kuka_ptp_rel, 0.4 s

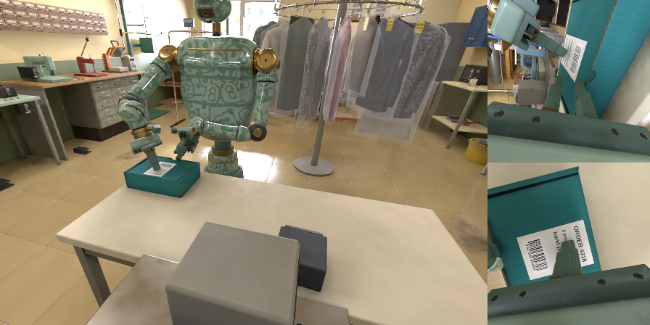R joints 50 26 -54 90 87 -94 -13, 506 -82 907, 12 37 -92, 99 -4 12, 0. L joints 18 2 -77 98 -27 -99 19, 391 -55 915, 96 0 -29, -29 0 -96, 21. Torso joints 382. Base. Camera 1166 432 1328, -86 -22 -45, -26 96 2

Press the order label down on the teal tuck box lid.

R: PTP_REL {A1 -2.54, A2 2.42, A3 0.46, A4 7.37, A5 -0.27, A6 -2.04, A7 4.77}
L: PTP_REL {A1 1.18, A2 10.45, A3 4.40, A4 13.60, A5 9.04, A6 -0.30, A7 -5.49}
L: GRIP(38.4)
